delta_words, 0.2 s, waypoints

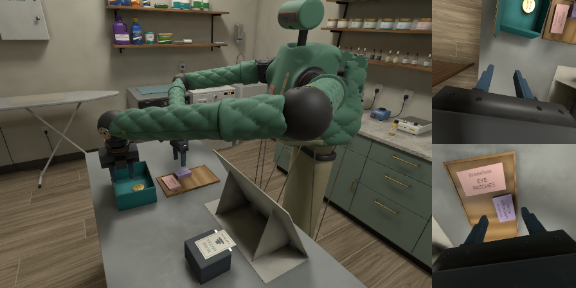R -166 615 1061, -1 100 0, -58 0 82, 70. L -300 465 689, -10 97 22, 91 0 42, 43. Base. Camera 715, 1 44 90, 100 -3 0

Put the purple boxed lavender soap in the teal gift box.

R right 11 down 5 away 7 tipaway 0 L up 1 B500500500
